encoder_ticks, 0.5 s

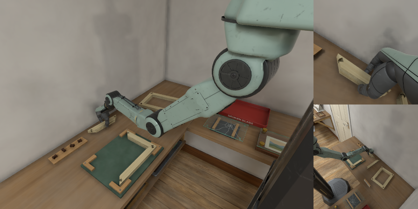R joints 0 35 59 2 -57 -4, 809 19 25, 0 0 -100, 100 5 0, 18, tips 19 29 149, 20 80 150, 9 52 81, -13 49 72. Torso joints 728. Base. Camera -26 414 720, 57 -62 -54, -73 -68 1
2054,2445,2716,2071,1404,2005,18,19,29,149,20,80,150,9,52,81,-13,49,72,728,0,0,2048

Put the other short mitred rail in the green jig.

2054,2448,2811,2069,1305,2009,4,20,44,146,22,65,146,9,53,77,-13,51,68,728,0,0,2048
